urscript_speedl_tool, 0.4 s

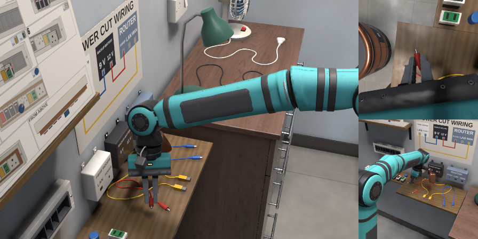R -79 851 851, 2 94 -34, -100 0 -7, 11. Base. Camera 921, 0 57 82, 100 0 0

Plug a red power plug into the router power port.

speedl(in_tool([-0.142, -0.002, -0.160, -0.52, 0.01, 1.44]), a=5)
rq_move(241)
set_base([0.000, 0.000, 0.000])
